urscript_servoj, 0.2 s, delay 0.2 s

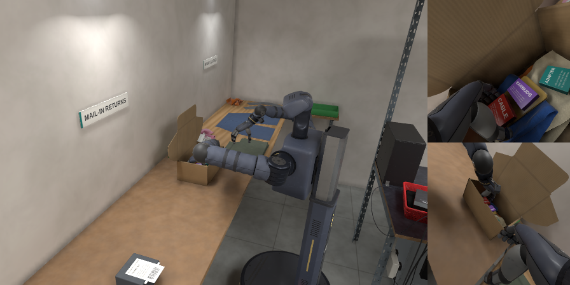R joints 94 74 -81 124 90 -63 13, 460 -235 963, 1 1 -100, 78 63 1, 80, tips 15 -1 124, 21 94 125, 3 94 125, -13 95 122, -28 96 107. L joints 98 20 -111 94 56 -70 95, 604 50 840, 2 1 -100, -99 -16 -2, 72, tips 15 -3 125, 21 -90 126, 4 -90 126, -12 -91 122, -27 -92 108. Torso joints 591. Base. Camera -299 1369 1742, 47 -78 -41, -85 -52 3
servoj([1.6382, 1.2988, -1.4157, 2.1686, 1.5752, -1.0961, 0.2217]) # right
rq_move(43) # right
set_thumb([0.015, -0.001, 0.124]) # right
set_index([0.021, 0.094, 0.125]) # right
set_middle([0.003, 0.094, 0.125]) # right
set_ring([-0.013, 0.095, 0.122]) # right
set_little([-0.028, 0.096, 0.107]) # right
servoj([1.7133, 0.3501, -1.9349, 1.6462, 0.9830, -1.2248, 1.6512]) # left
rq_move(63) # left
set_thumb([0.015, -0.003, 0.125]) # left
set_index([0.021, -0.090, 0.126]) # left
set_middle([0.004, -0.090, 0.126]) # left
set_ring([-0.012, -0.091, 0.122]) # left
set_little([-0.027, -0.092, 0.108]) # left
set_torso([0.591])
set_base([0.000, 0.000, 0.0000])

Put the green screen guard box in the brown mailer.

servoj([1.6395, 1.2978, -1.4149, 2.1674, 1.5767, -1.0979, 0.2216]) # right
rq_move(42) # right
set_middle([0.004, 0.093, 0.125]) # right
set_little([-0.028, 0.096, 0.106]) # right
servoj([1.7737, 0.3577, -1.9178, 1.6607, 1.0464, -1.2467, 1.6213]) # left
rq_move(65) # left
set_thumb([0.015, -0.004, 0.125]) # left
set_index([0.021, -0.091, 0.126]) # left
set_base([0.000, 0.000, -0.0003])
